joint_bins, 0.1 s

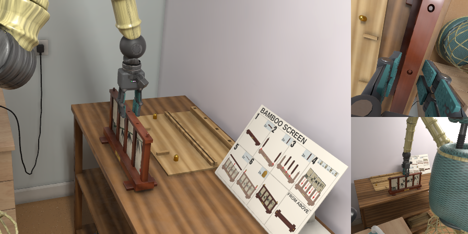R joints 146 2 -17 133 30 -15 90, 515 -353 209, 0 0 -100, -71 71 0, 40. Torso joints 738. Base. Camera -718 -955 849, 85 30 -43, 37 -92 10

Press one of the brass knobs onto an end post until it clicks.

128 128 128 128 128 128 128 90 128 128 128 128
